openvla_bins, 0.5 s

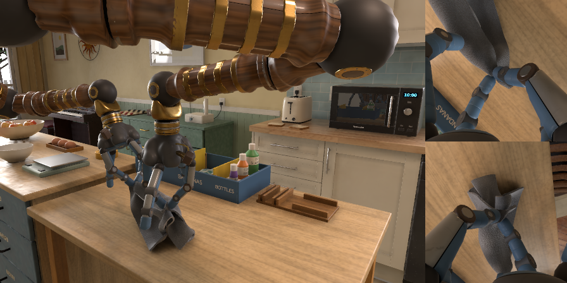R -107 154 772, 0 97 22, -97 -5 23, 3, tips 0 -4 175, 138 0 162, -1 18 178, -139 0 161. L -241 119 926, 32 95 -3, -65 20 -73, 2, tips 0 6 176, 75 0 179, 0 -15 177, -139 0 161. Base. Camera 437, 0 -97 -23

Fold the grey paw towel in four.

146 76 114 129 102 122 0 128 128 128 128 128 128 128 128 128 128 128 128 132 78 106 139 79 155 0 128 128 128 128 128 128 128 128 128 128 128 128 128 128 128
